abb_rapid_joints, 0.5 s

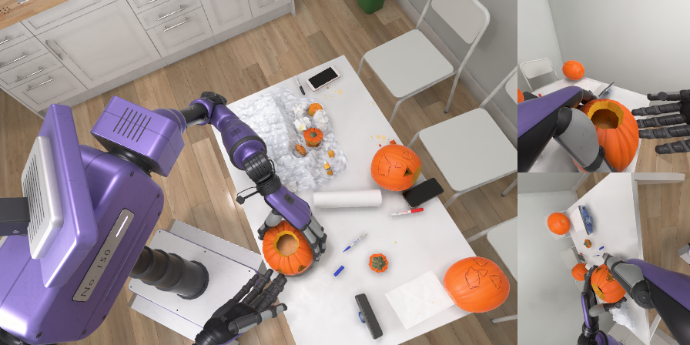R joints 26 37 -61 128 49 -25 149, 491 116 254, 2 92 39, 38 35 -85, 29, tips 97 182 130, 42 223 197, 9 252 195, -26 224 196, -68 210 155. L joints -10 44 -2 142 44 -64 52, 521 273 127, 2 -57 -82, -100 -5 1, 168, tips 17 20 212, 36 -200 206, 4 -200 209, -23 -193 207, -48 -187 176. Torso joints 464. Camera 754 65 1489, -30 30 -91, 90 40 -17
T_ROB_R: MoveAbsJ [26.4,37.1,-60.8,128.2,49.4,-24.9,149.0], vmax, fine, tool0;
T_ROB_R: g_MoveTo 29.5;
T_ROB_R: Set_thumb [97.3,181.9,130.2];
T_ROB_R: Set_index [41.9,223.2,196.7];
T_ROB_R: Set_middle [9.0,252.0,194.8];
T_ROB_R: Set_ring [-26.5,223.7,195.9];
T_ROB_R: Set_little [-67.6,210.2,155.1];
T_ROB_L: MoveAbsJ [-10.3,43.8,-1.8,141.7,44.0,-64.3,52.4], vmax, fine, tool0;
T_ROB_L: g_MoveTo 168.0;
T_ROB_L: Set_thumb [17.4,20.1,212.2];
T_ROB_L: Set_index [35.6,-200.4,206.3];
T_ROB_L: Set_middle [4.4,-199.7,209.1];
T_ROB_L: Set_ring [-22.7,-193.4,206.6];
T_ROB_L: Set_little [-47.9,-187.1,175.8];
Set_torso [463.8];

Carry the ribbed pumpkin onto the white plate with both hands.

T_ROB_R: MoveAbsJ [27.6,38.5,-65.3,125.1,54.0,-17.7,143.8], vmax, fine, tool0;
T_ROB_R: g_MoveTo 27.7;
T_ROB_R: Set_thumb [97.1,182.2,129.9];
T_ROB_R: Set_middle [6.6,249.0,197.2];
T_ROB_R: Set_ring [-26.7,223.5,196.0];
T_ROB_R: Set_little [-67.6,210.1,155.2];
T_ROB_L: MoveAbsJ [-12.0,42.7,-3.0,140.4,42.1,-61.6,50.9], vmax, fine, tool0;
T_ROB_L: Set_thumb [26.0,-9.8,218.6];
T_ROB_L: Set_index [36.2,-182.6,212.6];
T_ROB_L: Set_middle [6.7,-189.5,211.4];
T_ROB_L: Set_ring [-21.9,-191.7,207.0];
T_ROB_L: Set_little [-49.1,-191.8,172.3];
